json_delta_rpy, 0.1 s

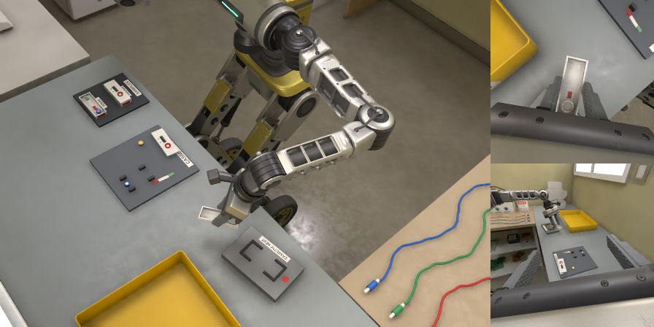R 365 -111 330, 31 93 -19, 92 -25 28, 110. L 434 436 100, 32 -28 -91, -76 -65 -6, 35. Base. Camera 830 944 1141, -41 -45 -79, -81 59 8

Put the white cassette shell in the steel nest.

{"left": {"position": {"x": -7.5, "y": 21.8, "z": -2.6}, "rotation": {"roll": 0.4, "pitch": -0.1, "yaw": -5.7}, "grip": 0.29}}
